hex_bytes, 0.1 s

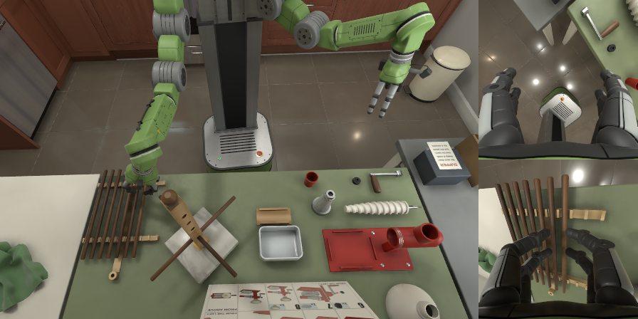R -355 782 349, -37 93 -1, 93 37 3, 22, tips 19 -20 146, 18 19 146, -18 19 146, -18 -19 147. L 485 644 607, 14 98 -14, -63 -2 -78, 126, tips 18 74 147, 18 -74 147, -18 -74 147, -18 74 147. Base. Camera 854, -2 86 50, 100 2 0

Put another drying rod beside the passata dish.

7F581A836800800800D14800800800800800800800800800800800800800800800800800800000800800800800800800800800800800800800800800800
